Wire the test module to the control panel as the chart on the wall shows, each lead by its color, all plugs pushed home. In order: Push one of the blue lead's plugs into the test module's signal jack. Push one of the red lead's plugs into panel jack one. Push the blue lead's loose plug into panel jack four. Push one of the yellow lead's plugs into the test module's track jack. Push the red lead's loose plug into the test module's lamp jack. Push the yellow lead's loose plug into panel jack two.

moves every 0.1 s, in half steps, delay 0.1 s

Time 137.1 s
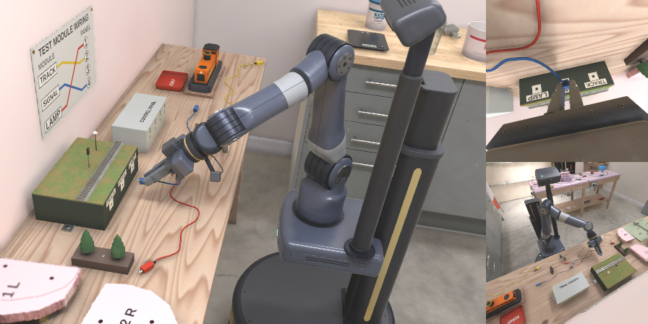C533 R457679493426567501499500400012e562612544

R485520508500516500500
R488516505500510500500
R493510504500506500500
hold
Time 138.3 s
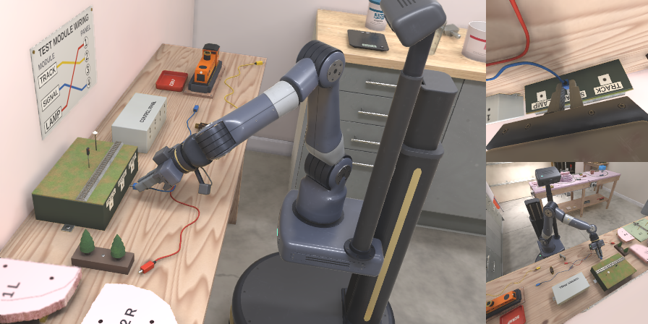C533 R453683494426567510487500401012e557614540

R482498499
R485498502
R484498504
R484498504
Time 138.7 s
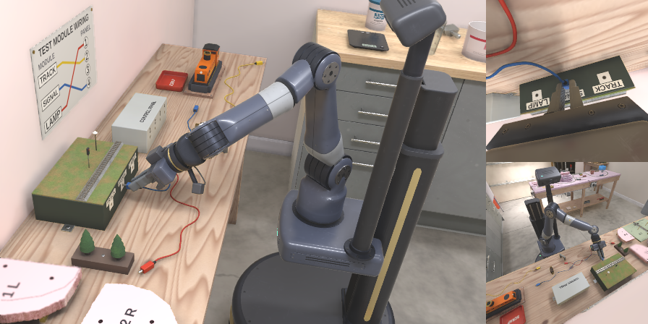C533 R449683494427567510487500401012e555615539

R482498503
R481498503
R479498502
R476498504
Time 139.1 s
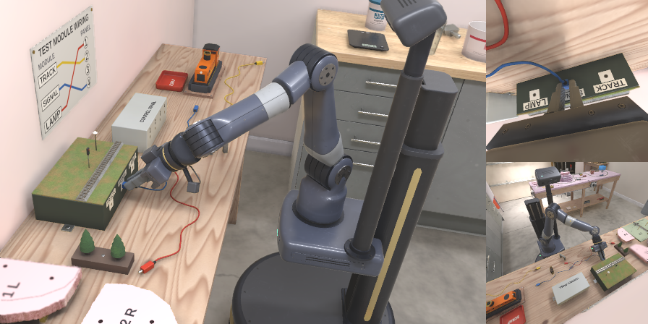C533 R447683494427568510487501401012e553616538

hold
hold
R492498500
R504498499
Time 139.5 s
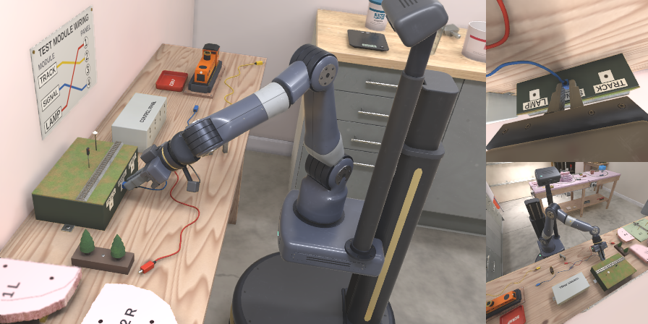C533 R447683494428568510487501401012e553616538

R506498500
hold
hold
R502498501498500499512
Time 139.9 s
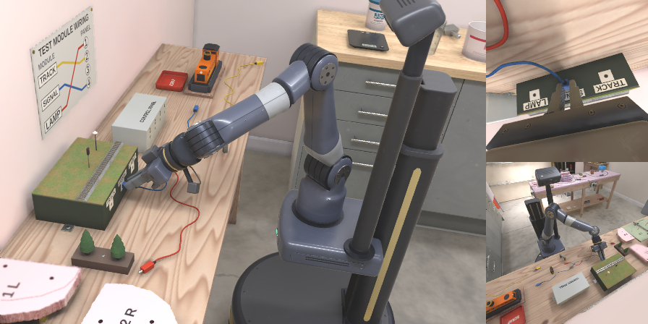C533 R447684494426567510487500401012e554616538

R502496501498500499521
R501496502500500500500
R503494503
R508490502
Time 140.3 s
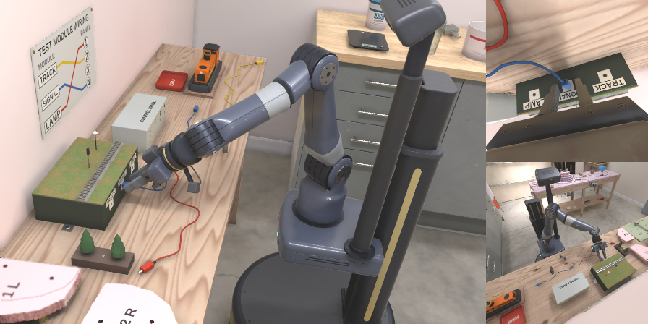C533 R448683494426567510487500401033e554615539

R513482499
R520476502500502500500
R527468506498506499489
R532468513498512499500
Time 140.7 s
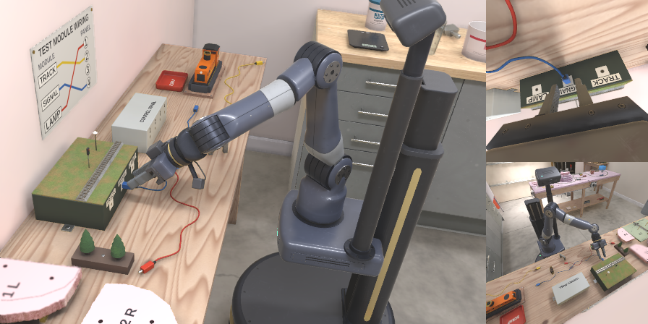C533 R452678494427567511485500401028e557614540

R529470521498518499500
R527478530499524498500
R525484536497530497500
R522490541497536497500
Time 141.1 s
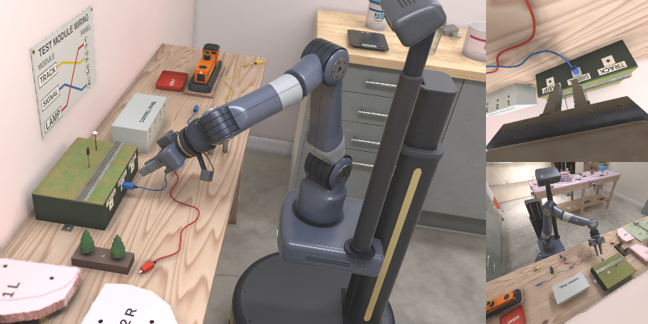C533 R457674499430568520471499404022e560613542

R519494545497536497500
R518496547497538497500
R518496547496538499500
R518498547497538497500
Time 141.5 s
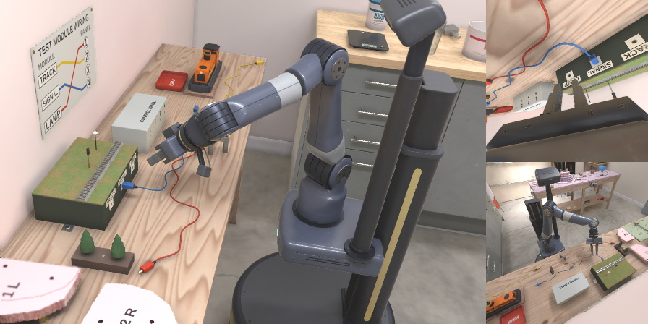C533 R462672509441571538443497418022e559613541

R520496547497538497500
R520496545497538497500
R519498543497538497500
R519498543497538497500
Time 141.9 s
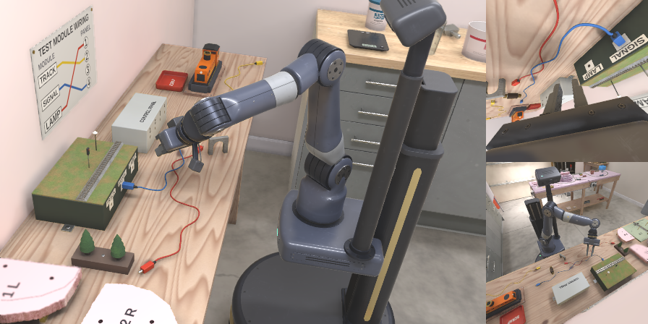C533 R465672518453573550424496435022e558614541

R520496545497538497500
R521496543494536498500
R522496541495536496500
R521496543497538497500
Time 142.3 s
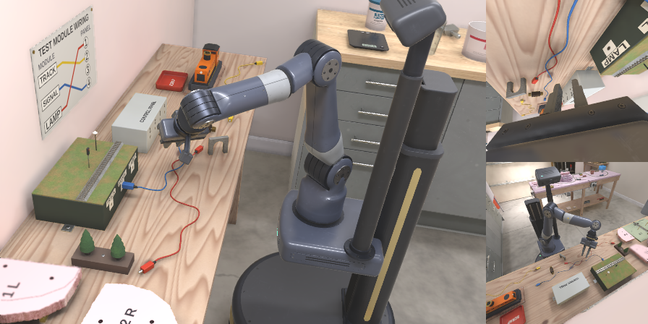C533 R470671528473576559408496462022e555614542

R520496541497538497500
R520498541497536497500
R522498541497538497500
R522496540497538497500
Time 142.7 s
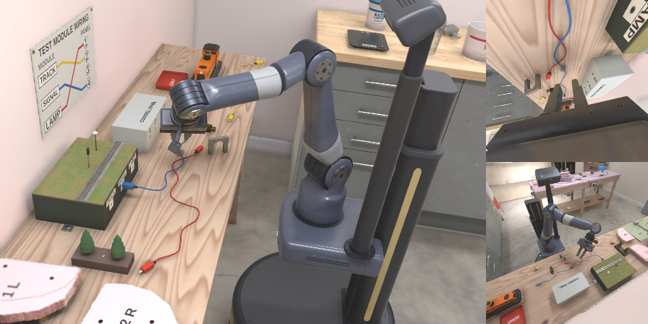C533 R474671537492578562401498490022e552615543

R522498540497536497500
R522504541496536499500
R522510541496538499500
R523514544498538499500
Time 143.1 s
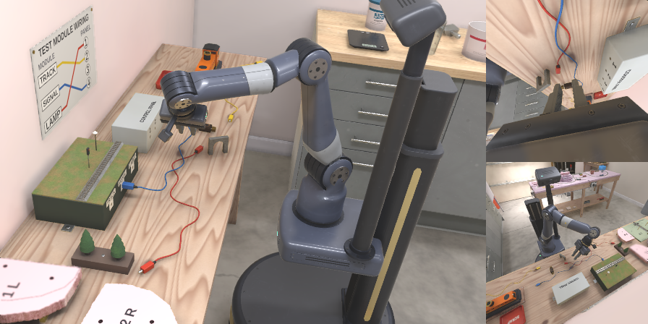C533 R478672544508580560401499515022e550615545

R523520544498536499500
R522522540498530499500
R517522536498526499500
R513516527498520499500
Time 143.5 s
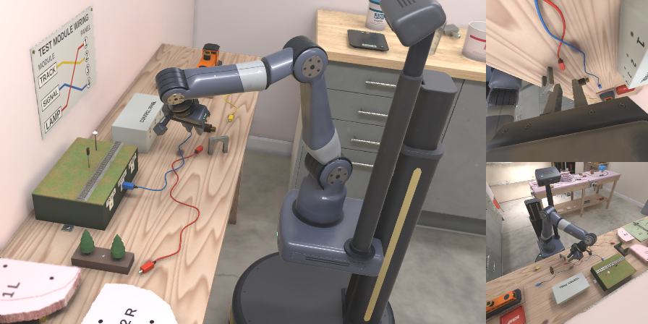C533 R483677554525581554409500542022e548615550

R509512519500514500500
R506506510
hold
hold
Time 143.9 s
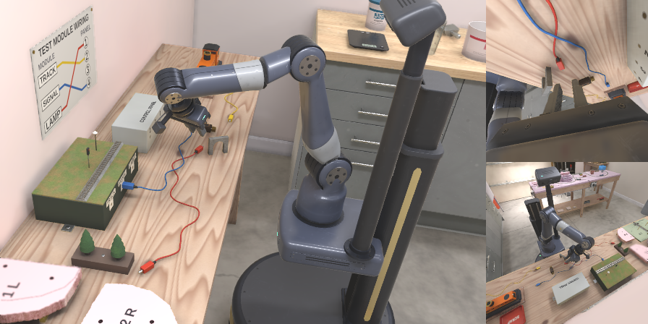C533 R484679556528581552412500547022e548615550

R502506501
R502516501500502500500
R504526499
R504532499500504500500
R504534499
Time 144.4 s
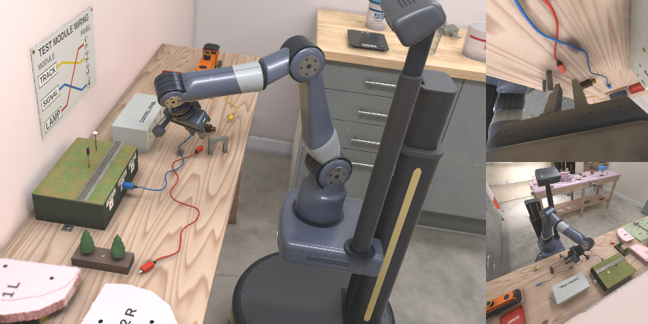C533 R485683556529581552413500548022e547616550

R504534499
R502528499
R502522499
R502516501
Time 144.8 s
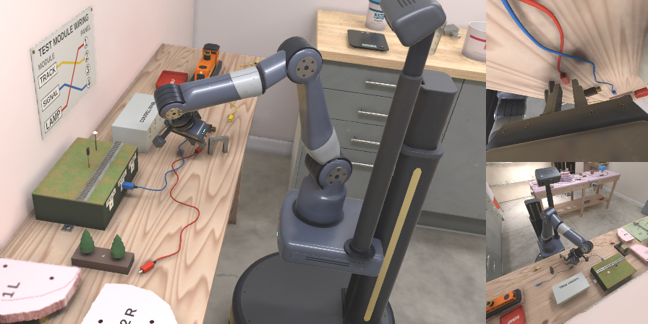C533 R485690556529580552413500549022e545617549

R502512501
hold
hold
hold
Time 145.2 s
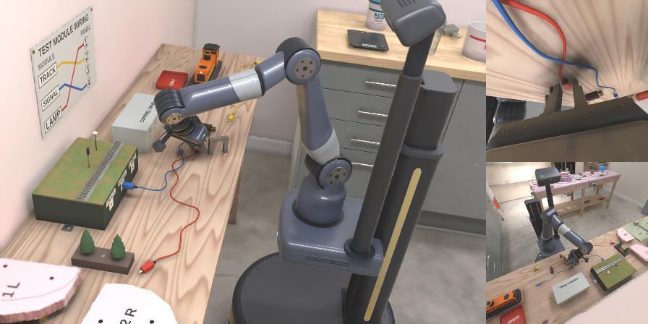C533 R485692556529581551413500549022e545617549

R503500505
R503502505499500502478
R503502505
hold
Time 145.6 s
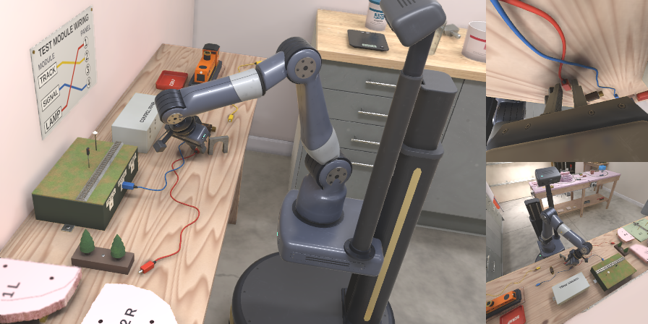C533 R485693556529581551413500549013e545617550

hold
R502498501
R498486501500496500500
R496470501500490500500
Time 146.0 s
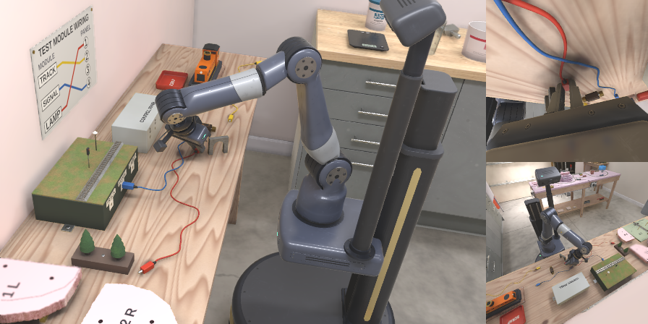C533 R485692556529581551413500549012e545617550

R491456502498484499500
R489450503500478500500
R487450503500470500500
R487454503500466500500
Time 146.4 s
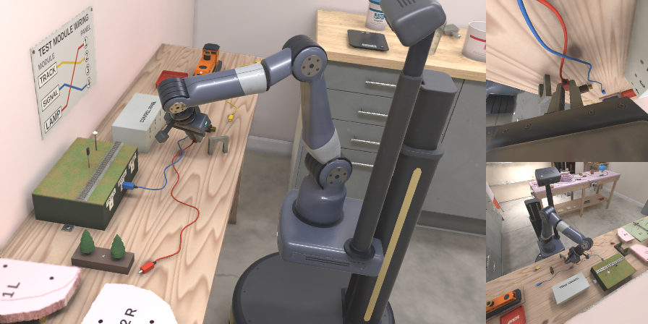C533 R483683556521581555407500536012e549615550

R487466503500464500500
R485478502500462500500
R487490501500462500500
R487494501500462500500
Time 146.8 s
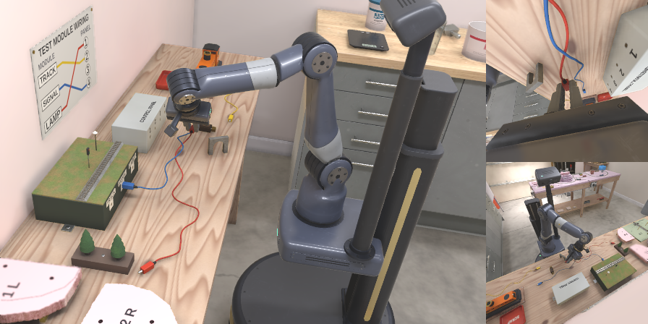C533 R480676556505581559400500509012e554613551

R489496501500464500500
R489496501500462500500
R488498499499462502500
R488496499499462502500
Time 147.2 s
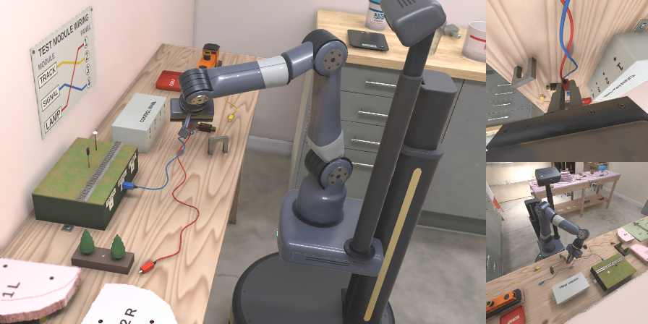C533 R476676556486581557403500477012e562611553

R488496499498462499500
R488496497498462499500
R488496497500462500500
R490496497500462500500
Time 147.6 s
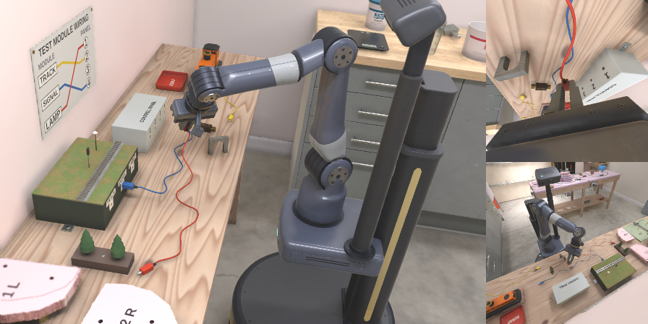C533 R474675555470581551414500449012e569609556

R490498497500462500500
R490496497500462500500
R488496497498464499500
R488496497498464499500
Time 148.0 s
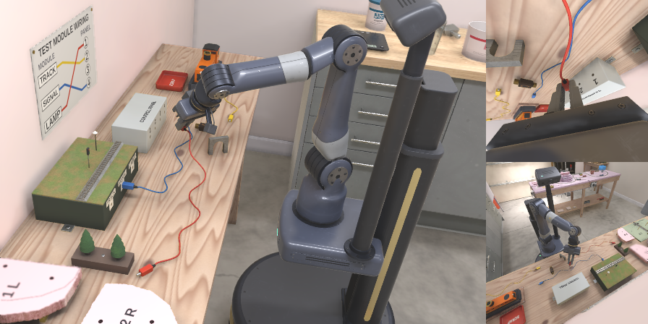C533 R471674554458581540431500427012e575609558

R489496495499462502500
R491498495499460502500
R491500495500462500500
R488504497500464500500
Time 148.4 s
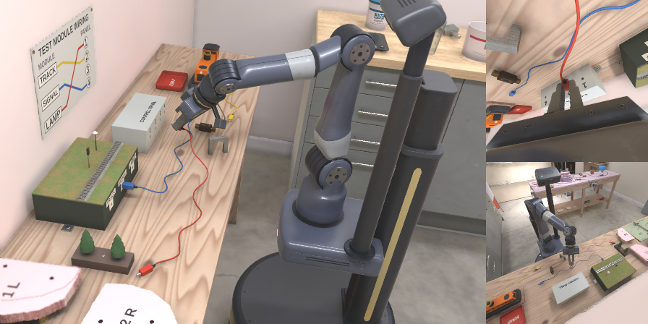C533 R469674553447581526455500410012e580608560

R483514495500466500500
R478524496500468500500
R476530497500472500500
R477532500498476499500
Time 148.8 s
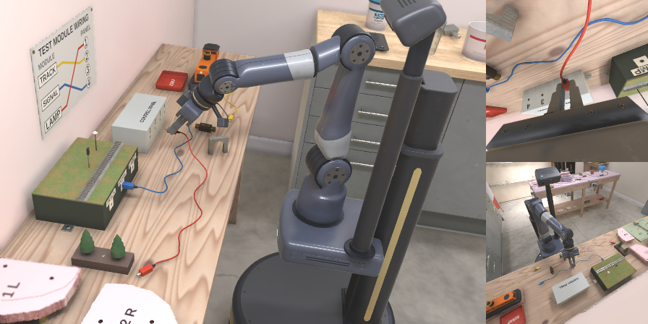C533 R464678552442581513478500402012e579608560

R483530501498484499500
R487522501500490500500
R494512500
R498504501500498500500
